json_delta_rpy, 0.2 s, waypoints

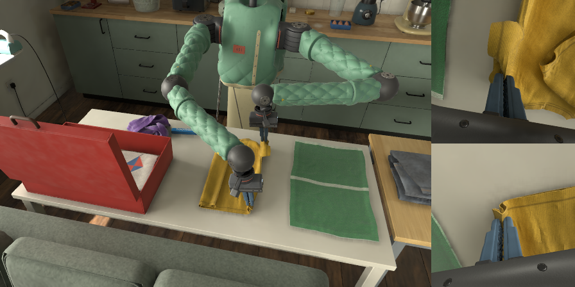R 988 138 847, 0 21 -98, 0 -98 -21, 4. L 677 155 902, 0 13 -99, 0 -99 -13, 3. Base. Camera 1752 171 1739, -76 -16 -64, -21 98 1

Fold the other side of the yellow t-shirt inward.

{"right": {"position": {"x": -0.3, "y": -14.7, "z": 2.2}, "rotation": {"roll": 6.0, "pitch": 0.0, "yaw": 0.0}, "grip": 0.05}, "left": {"position": {"x": 0.2, "y": -39.5, "z": 7.2}, "rotation": {"roll": 3.2, "pitch": 0.1, "yaw": 0.0}, "grip": 0.05}}
